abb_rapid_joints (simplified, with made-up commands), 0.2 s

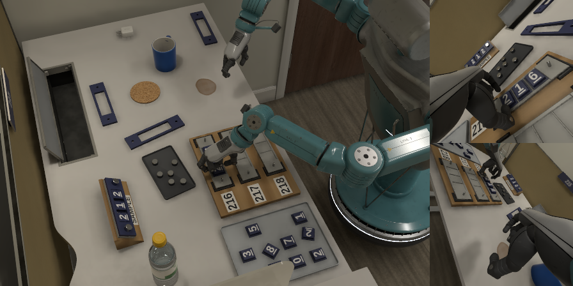R joints 125 67 -88 113 88 -65 19, 597 -260 93, 0 0 -100, 87 50 0, 35, tips 15 12 111, 15 82 112, 6 44 74. L joints 113 10 -83 63 56 -74 56, 763 47 37, 0 0 -100, -100 0 0, 22, tips 16 -21 106, 17 -72 108, 6 -44 64. Torso joints 53. Base. Camera 1051 833 1228, -21 -58 -79, -94 33 0
T_ROB_R: MoveAbsJ [125.4,66.7,-87.9,113.2,87.6,-64.6,18.8], v10, fine, tool0;
T_ROB_R: g_MoveTo 35.5;
T_ROB_R: Set_thumb [15.2,12.1,111.4];
T_ROB_R: Set_index [15.4,81.6,112.3];
T_ROB_R: Set_middle [6.3,43.7,74.0];
T_ROB_L: MoveAbsJ [113.3,10.0,-83.0,62.9,56.0,-73.6,55.9], v10, fine, tool0;
T_ROB_L: g_MoveTo 21.6;
T_ROB_L: Set_thumb [16.3,-21.2,106.4];
T_ROB_L: Set_index [16.6,-71.5,108.4];
T_ROB_L: Set_middle [6.3,-44.2,63.6];
Set_torso [53.4];
Set_base [0.0,0.0,0.0];

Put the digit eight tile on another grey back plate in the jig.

T_ROB_R: MoveAbsJ [125.4,66.7,-87.9,113.2,87.6,-64.6,18.9], v10, fine, tool0;
T_ROB_R: Set_thumb [15.0,12.4,111.7];
T_ROB_R: Set_index [15.4,81.8,112.7];
T_ROB_R: Set_middle [6.3,43.7,74.1];
T_ROB_L: MoveAbsJ [115.6,17.3,-82.3,68.7,61.5,-72.3,48.1], v300, fine, tool0;
T_ROB_L: Set_thumb [16.0,-21.4,106.4];
T_ROB_L: Set_index [16.6,-72.5,107.4];
T_ROB_L: Set_middle [6.3,-44.2,70.6];
